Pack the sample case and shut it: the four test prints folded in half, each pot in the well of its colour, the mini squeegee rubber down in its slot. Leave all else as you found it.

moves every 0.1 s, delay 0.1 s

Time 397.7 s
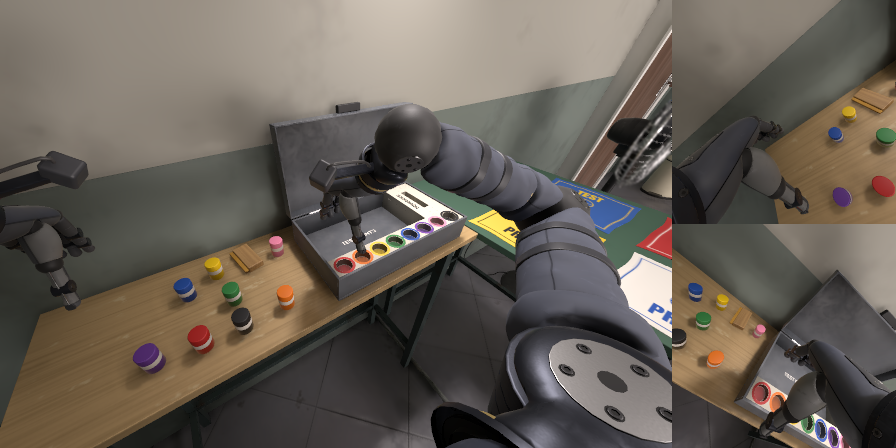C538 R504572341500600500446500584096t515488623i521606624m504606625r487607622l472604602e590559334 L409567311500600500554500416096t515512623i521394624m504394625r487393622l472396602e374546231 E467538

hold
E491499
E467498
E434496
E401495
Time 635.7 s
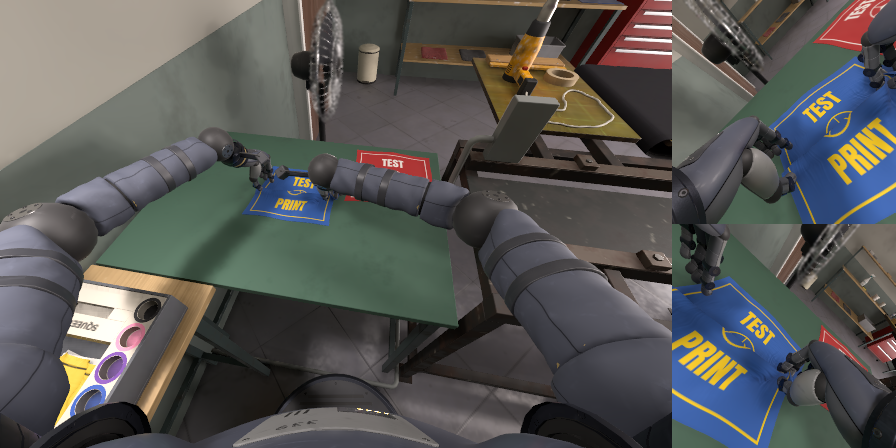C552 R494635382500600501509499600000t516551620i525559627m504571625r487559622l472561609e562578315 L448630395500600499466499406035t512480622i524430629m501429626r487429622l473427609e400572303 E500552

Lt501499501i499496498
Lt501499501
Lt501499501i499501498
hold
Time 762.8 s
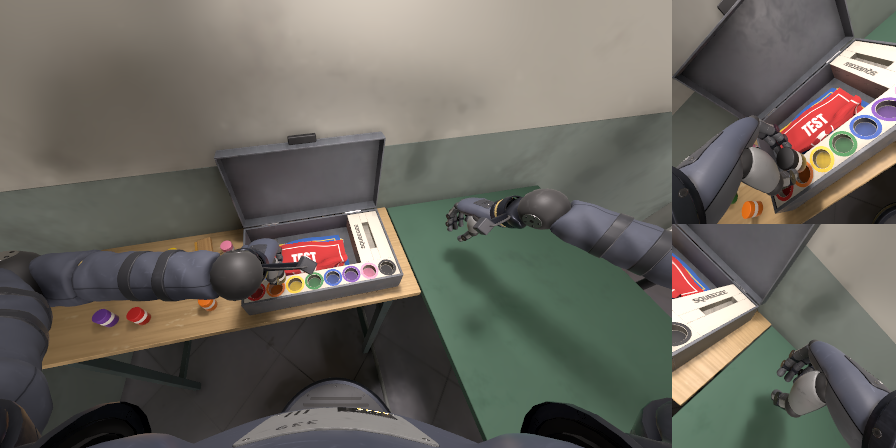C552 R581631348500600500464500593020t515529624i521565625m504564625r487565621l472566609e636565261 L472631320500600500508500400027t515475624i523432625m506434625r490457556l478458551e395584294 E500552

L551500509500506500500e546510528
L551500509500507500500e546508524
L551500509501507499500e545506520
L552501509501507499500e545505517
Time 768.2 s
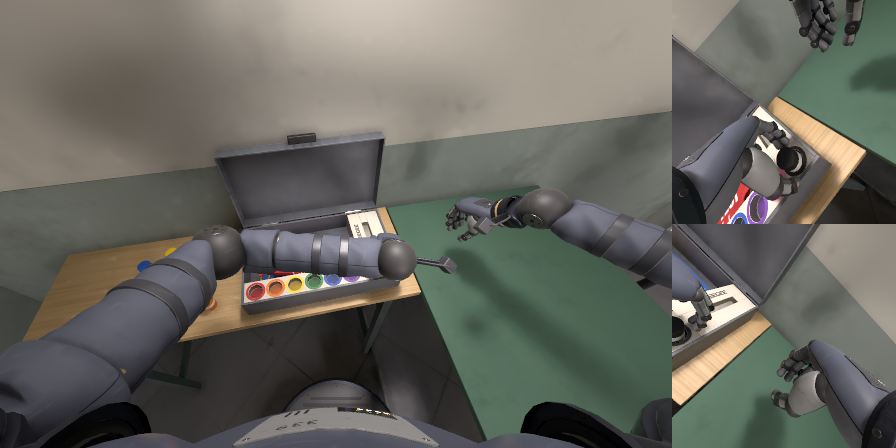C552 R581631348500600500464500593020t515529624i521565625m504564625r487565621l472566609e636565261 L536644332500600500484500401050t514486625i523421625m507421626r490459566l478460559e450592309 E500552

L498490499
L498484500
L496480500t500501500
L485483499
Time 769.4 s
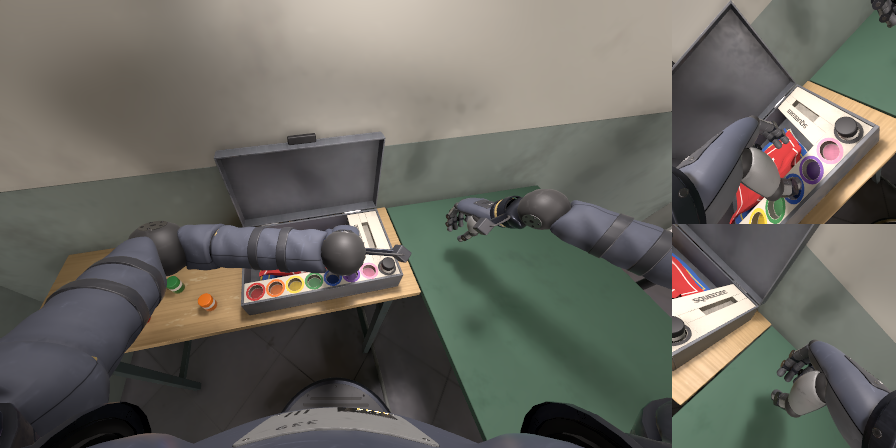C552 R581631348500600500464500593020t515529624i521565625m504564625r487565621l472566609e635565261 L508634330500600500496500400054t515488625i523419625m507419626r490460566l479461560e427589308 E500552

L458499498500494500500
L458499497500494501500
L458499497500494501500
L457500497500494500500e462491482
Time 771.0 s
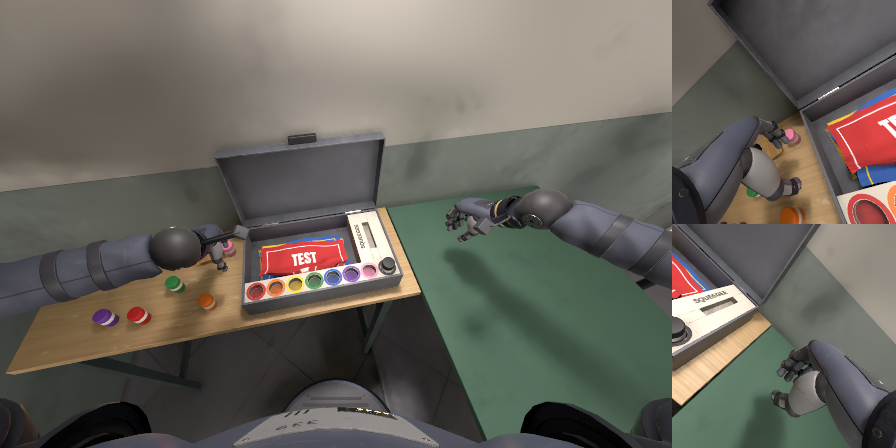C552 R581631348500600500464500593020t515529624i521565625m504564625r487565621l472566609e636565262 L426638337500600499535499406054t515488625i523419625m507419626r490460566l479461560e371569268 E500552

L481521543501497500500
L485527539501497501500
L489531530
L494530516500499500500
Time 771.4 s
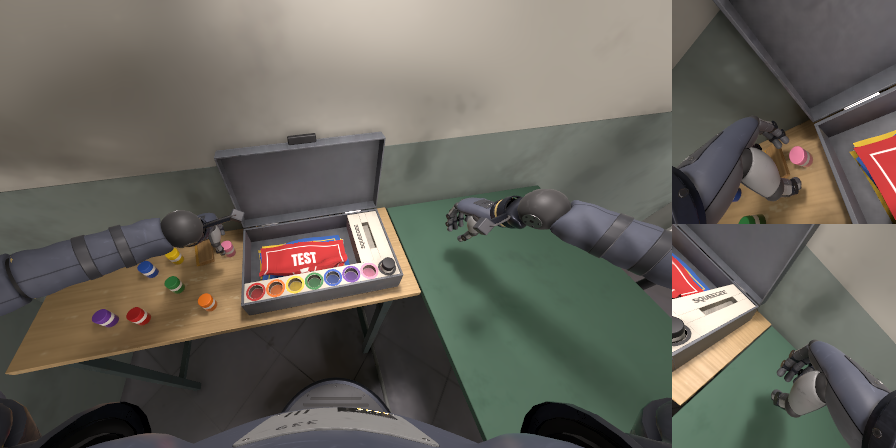C552 R581631348500600500464500593020t515529624i521565625m504564625r487565621l472566609e636565261 L419649353500600500538500408054t515488625i523419625m507419626r490460566l479461560e375574274 E500552

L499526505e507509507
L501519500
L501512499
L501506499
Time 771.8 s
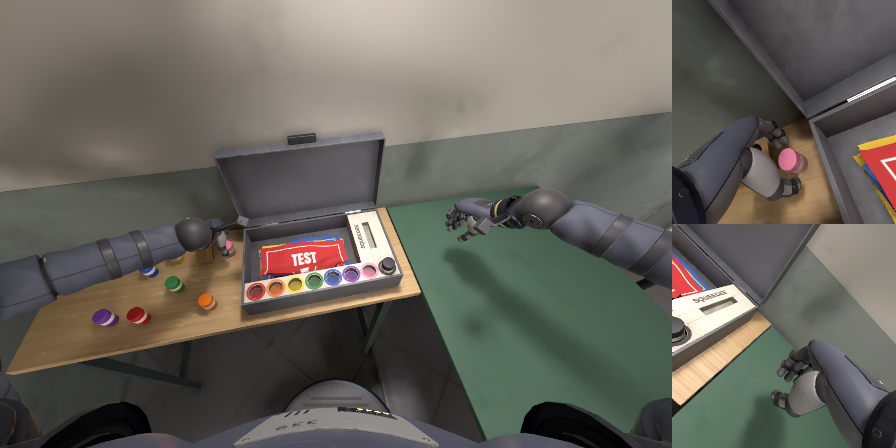C552 R581631348500600500464500593020t515529624i521565625m504564625r487565621l472566609e636565261 L419657354500600500539500408054t515488625i523419625m507419626r490460566l479461560e377578276 E500552

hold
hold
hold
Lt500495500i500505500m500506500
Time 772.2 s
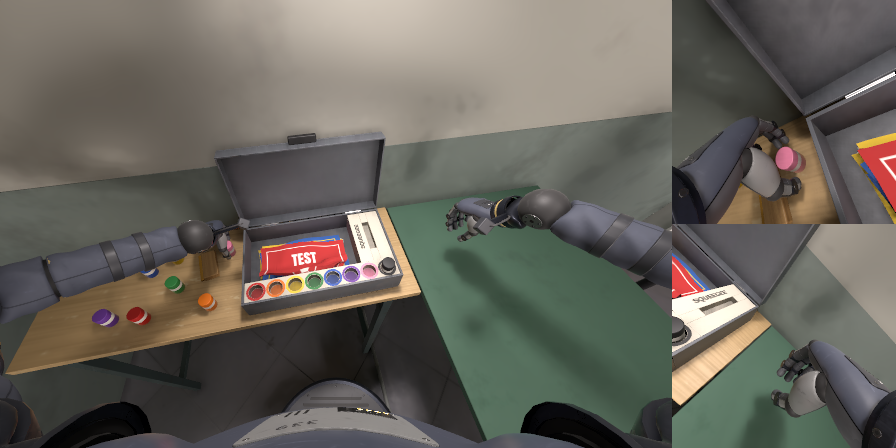C552 R581631348500600500464500593020t515529624i521565625m504564625r487565621l472566609e636565261 L419658354500600500539500408054t515488625i523419625m507419626r490460566l479461560e378578276 E500552

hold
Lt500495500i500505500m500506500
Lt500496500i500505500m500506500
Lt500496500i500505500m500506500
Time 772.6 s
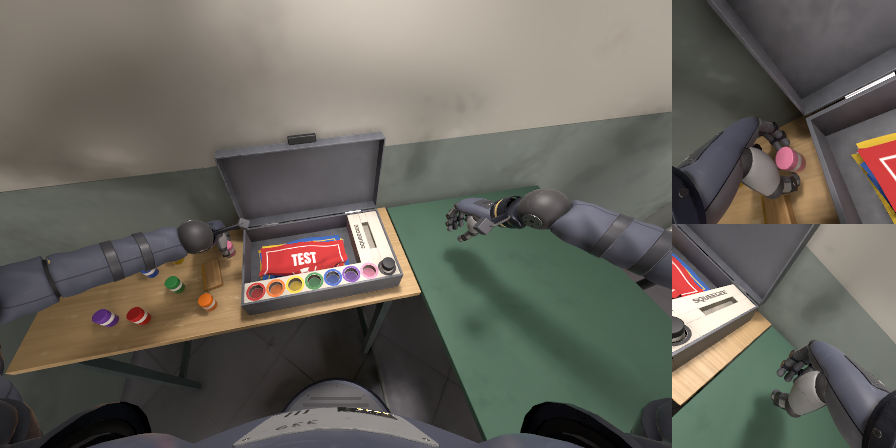C552 R581631348500600500464500593020t515529624i521565625m504564625r487565621l472566609e636565261 L419658354500600500539500408042t515483625i523425626m507426626r490460566l479461560e378578276 E500552

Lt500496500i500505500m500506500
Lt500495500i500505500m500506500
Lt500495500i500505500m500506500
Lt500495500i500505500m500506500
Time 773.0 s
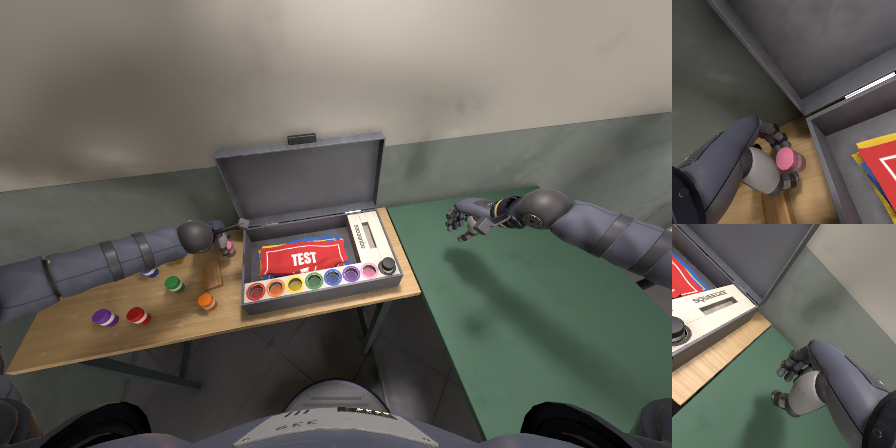C552 R581631348500600500464500593020t515529624i521565625m504564625r487565621l472566609e636565261 L419658354500600500539500408030t515478625i523431626m507433626r490460566l479461560e378578276 E500552

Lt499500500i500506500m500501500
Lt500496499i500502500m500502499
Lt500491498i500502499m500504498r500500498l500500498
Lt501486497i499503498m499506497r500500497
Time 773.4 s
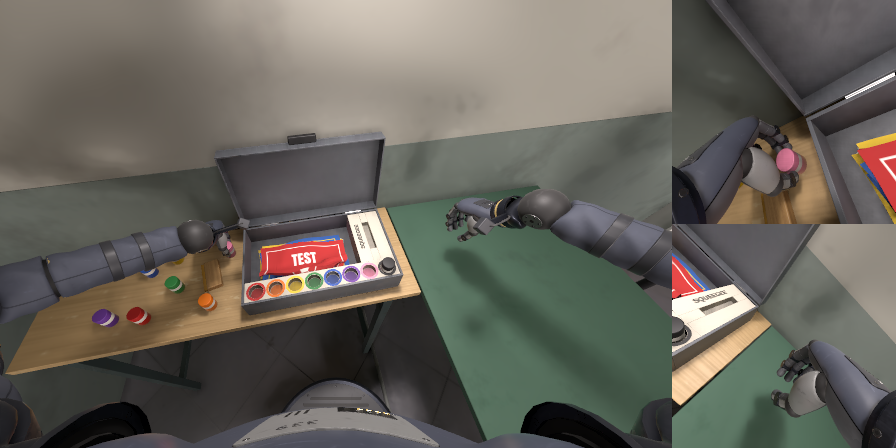C552 R581631348500600500464500593020t515529624i521565625m504564625r487565621l472566609e636565261 L419658354500600500539500408029t515478625i524434626m507435626r490460566l479461560e378578276 E500552

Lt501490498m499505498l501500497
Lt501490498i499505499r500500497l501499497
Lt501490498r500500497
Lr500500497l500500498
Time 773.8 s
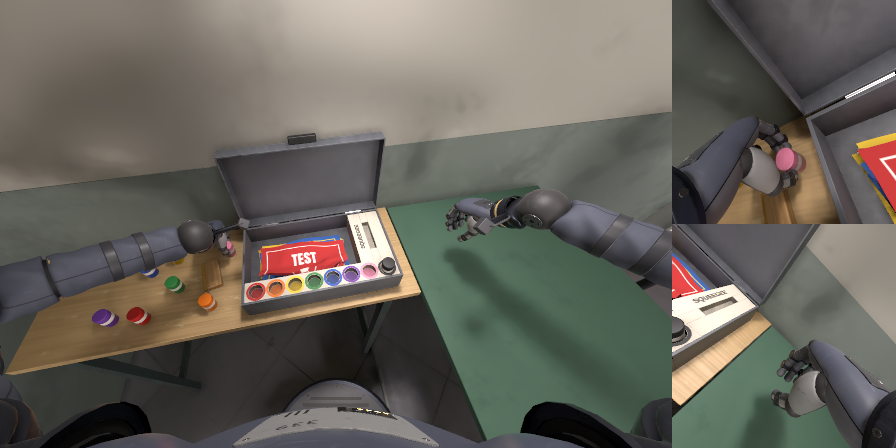C552 R581631348500600500464500593020t515529624i521565625m504564625r487565621l472566609e636565261 L419658354500600500539500408028t515477624i523433625m506435625r490460563l479461556e378578276 E500552

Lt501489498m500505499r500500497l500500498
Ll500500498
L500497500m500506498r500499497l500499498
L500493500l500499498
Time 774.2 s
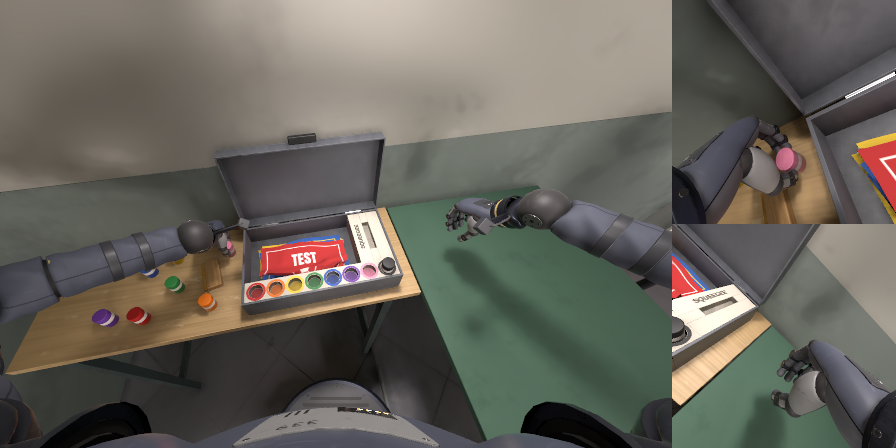C552 R581631348500600500464500593020t515529624i521565625m504564625r487565621l472566609e636565261 L419658354500600500539500408027t515476624i523433626m506435626r490460559l479460554e378578276 E500552

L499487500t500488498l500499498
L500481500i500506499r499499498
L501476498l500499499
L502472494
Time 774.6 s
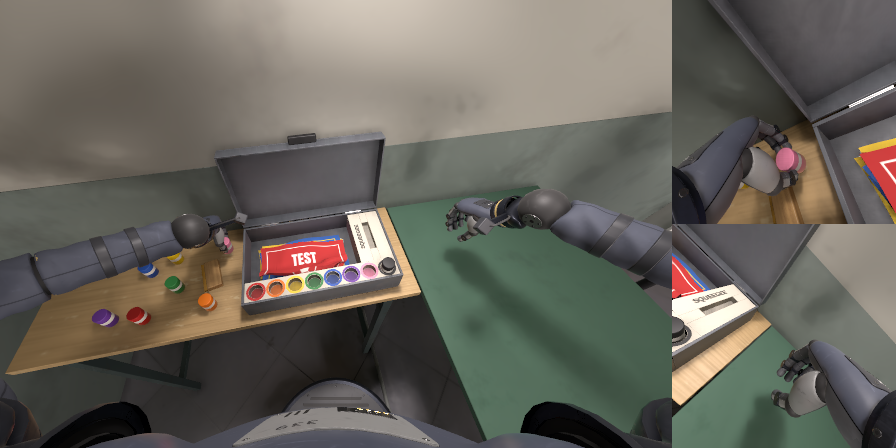C552 R581631348500600500464500593020t515529624i521565625m504564625r487565621l472566609e636565261 L419652354500600500539500408027t515476625i524433626m506435626r490459557l478459552e376576275 E500552

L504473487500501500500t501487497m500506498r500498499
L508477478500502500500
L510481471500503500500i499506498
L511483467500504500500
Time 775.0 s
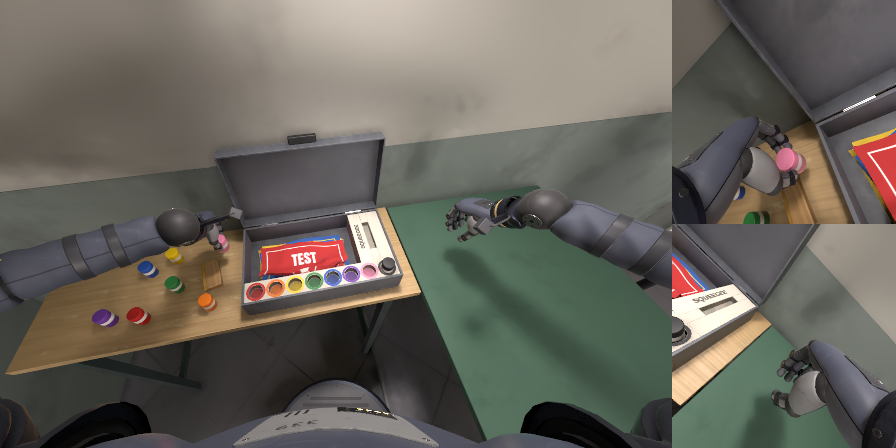C552 R581631348500600500464500593020t515529624i521565625m504564625r487565621l472566609e636565261 L422640345500600500536500407027t515476625i524434626m506435626r490457556l478458551e372570270 E500552

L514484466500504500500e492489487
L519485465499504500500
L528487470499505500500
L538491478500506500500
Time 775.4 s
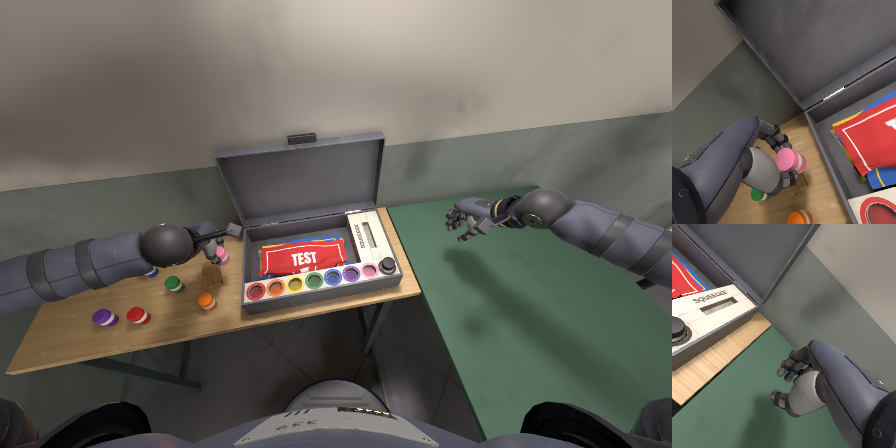C552 R581631348500600500464500593020t515529624i521565625m504564625r487565621l472566609e636565262 L428634332500600500531500405027t515476625i524434625m506435626r490457556l478458551e370567266 E500552

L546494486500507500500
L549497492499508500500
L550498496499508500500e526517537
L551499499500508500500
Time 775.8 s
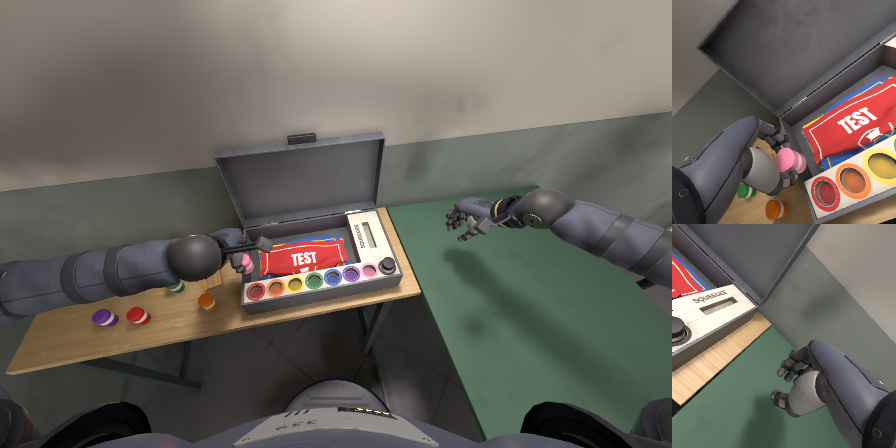C552 R581631348500600500464500593020t515529624i521565625m504564625r487565621l472566609e636565261 L451631326500600500519500402027t515476625i524434625m506435626r490457556l478458551e378575278 E500552

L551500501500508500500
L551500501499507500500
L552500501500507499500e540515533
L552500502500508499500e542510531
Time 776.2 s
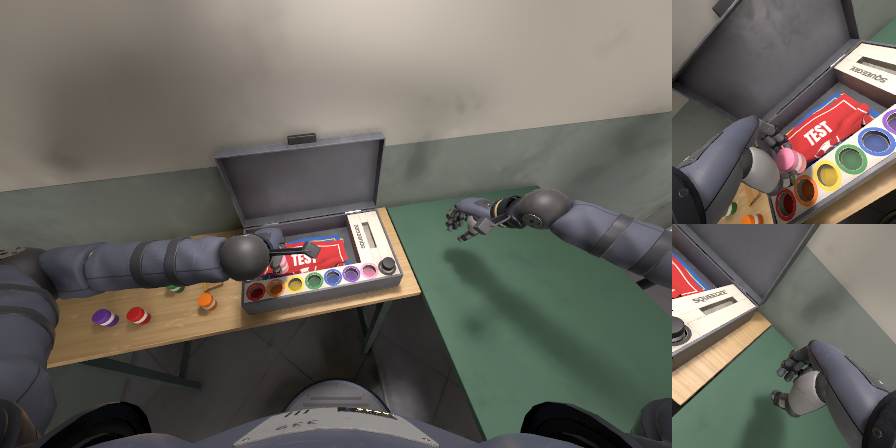C552 R581631348500600500464500593020t515529624i521565625m504564625r487565621l472566609e636565261 L470631327500600500510500400027t515476625i524434625m506435626r490457556l478458551e390581290 E500552

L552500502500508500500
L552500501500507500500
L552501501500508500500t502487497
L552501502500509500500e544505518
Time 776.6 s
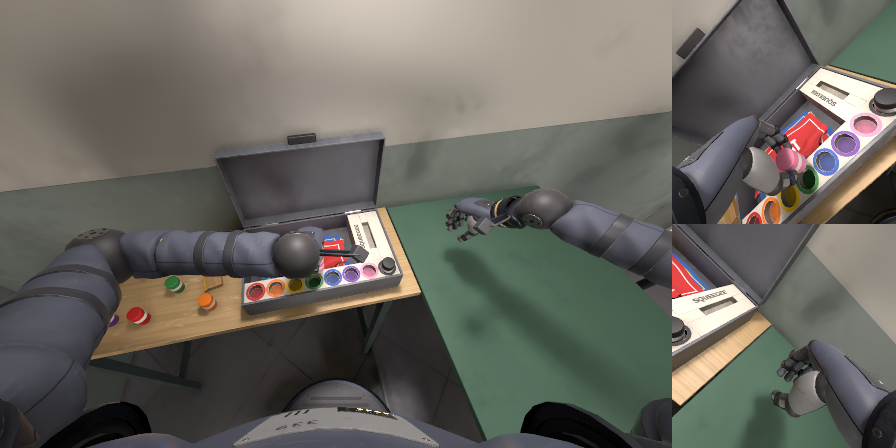C552 R581631348500600500464500593020t515529624i521565625m504564625r487565621l472566609e635565261 L496632327499600499497499400027t515476625i524434625m506435626r490457556l478458551e414588304 E500552

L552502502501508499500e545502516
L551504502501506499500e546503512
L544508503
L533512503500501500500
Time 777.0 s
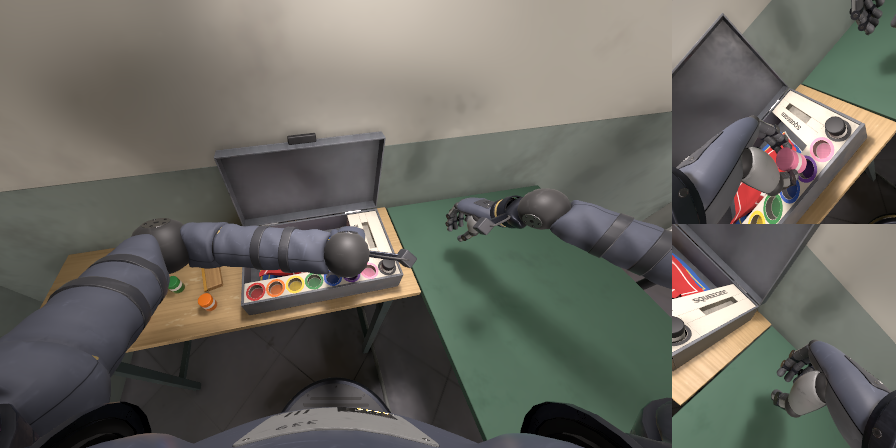C552 R581631348500600500464500593020t515529624i521565625m504564625r487565621l472566609e635565261 L517634329500600500488500401027t516476625i524434625m506435626r490457556l478458551e433589309 E500552

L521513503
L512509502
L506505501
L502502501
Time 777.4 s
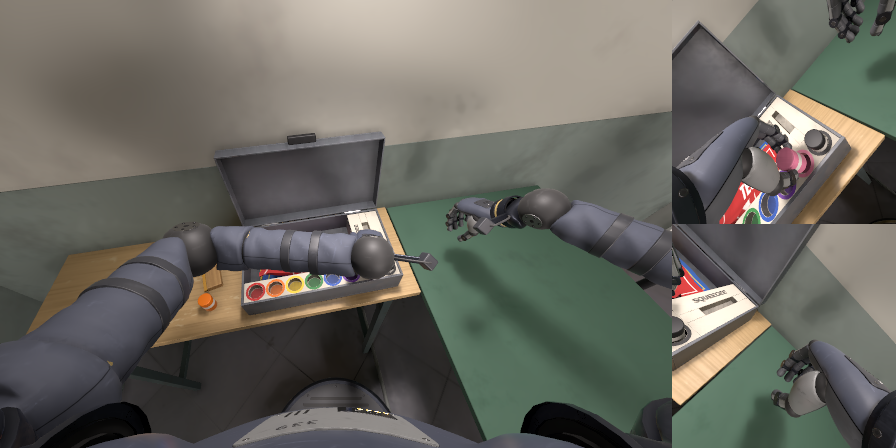C552 R581631348500600500464500593020t515529624i521565625m504564625r487565621l472566609e636565261 L524638330499600500488500401027t516476625i524434625m506435626r490457556l478458551e440591309 E500552

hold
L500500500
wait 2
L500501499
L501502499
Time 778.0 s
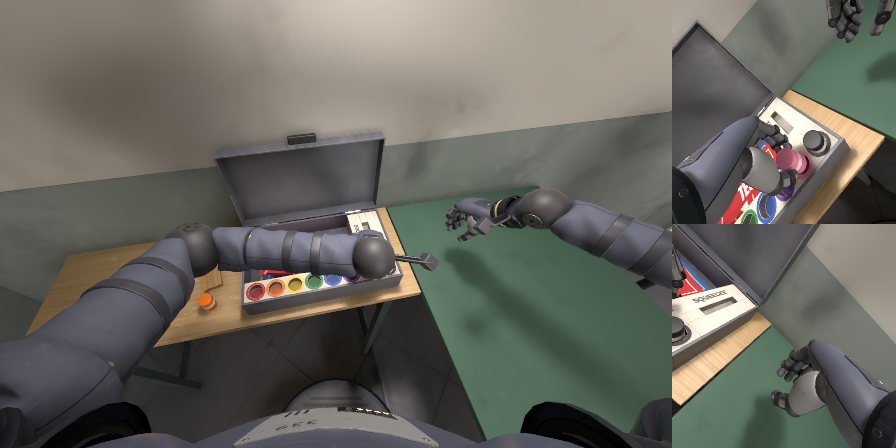C552 R581631348500600500464500593020t515529624i521565625m504564625r487565621l472566609e636565261 L524639330500600500488500401027t516476625i524434625m506435626r490457556l478458551e440592309 E500552

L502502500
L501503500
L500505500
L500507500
